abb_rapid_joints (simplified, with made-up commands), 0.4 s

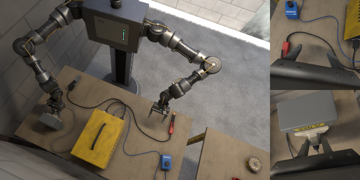R joints 85 27 -122 86 -44 -27 -27, 628 -248 65, 46 -5 -89, -10 -100 1, 38. L joints 82 76 -111 121 -35 -33 -67, 470 434 136, 54 -5 -84, -9 -100 0, 86. Torso joints 839. Base. Camera 836 289 1238, -43 -5 -90, -28 96 9
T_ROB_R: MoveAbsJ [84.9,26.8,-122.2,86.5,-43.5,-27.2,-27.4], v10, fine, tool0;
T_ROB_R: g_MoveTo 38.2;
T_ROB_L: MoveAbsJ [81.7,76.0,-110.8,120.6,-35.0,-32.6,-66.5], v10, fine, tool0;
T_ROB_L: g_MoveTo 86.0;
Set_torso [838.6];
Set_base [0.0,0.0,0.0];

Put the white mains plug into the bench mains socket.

T_ROB_R: MoveAbsJ [84.8,27.6,-122.1,89.2,-43.0,-30.9,-26.2], v30, fine, tool0;
T_ROB_R: g_MoveTo 28.1;
T_ROB_L: MoveAbsJ [81.7,76.0,-110.8,120.5,-35.0,-32.5,-66.6], v20, fine, tool0;
Set_base [1.0,0.0,0.1];
